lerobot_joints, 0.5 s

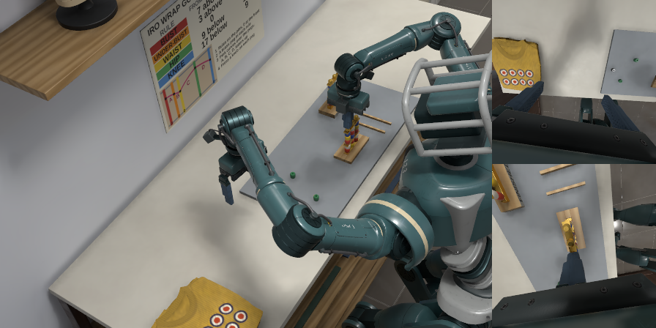R joints 115 32 -100 105 -69 89 -27, 414 -99 945, 1 0 -100, -99 -15 0, 0. L joints -15 130 34 95 131 -98 26, 390 342 1085, 0 0 -100, 0 -100 0, 110. Torso joints 264. Base. Camera -439 1055 2289, 52 -46 -72, -73 -68 -10
{"right_j1.pos": 115.4, "right_j2.pos": 32.0, "right_j3.pos": -99.5, "right_j4.pos": 105.4, "right_j5.pos": -68.7, "right_j6.pos": 88.7, "right_j7.pos": -27.2, "right_grip.pos": 0, "left_j1.pos": -14.5, "left_j2.pos": 130.3, "left_j3.pos": 34.2, "left_j4.pos": 95.5, "left_j5.pos": 130.5, "left_j6.pos": -98.4, "left_j7.pos": 26.1, "left_grip.pos": 100, "t1.pos": 263.7, "forward.pos": 0.0, "left.pos": 0.0, "turn_left.pos": 0.0}

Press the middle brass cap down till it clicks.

{"right_j1.pos": 115.1, "right_j2.pos": 36.3, "right_j3.pos": -100.9, "right_j4.pos": 106.8, "right_j5.pos": -69.9, "right_j6.pos": 88.4, "right_j7.pos": -30.2, "right_grip.pos": 0, "left_j1.pos": -14.6, "left_j2.pos": 130.4, "left_j3.pos": 34.2, "left_j4.pos": 95.3, "left_j5.pos": 130.6, "left_j6.pos": -98.4, "left_j7.pos": 26.1, "left_grip.pos": 100, "t1.pos": 264.4, "forward.pos": 0.0, "left.pos": -0.1, "turn_left.pos": 0.0}
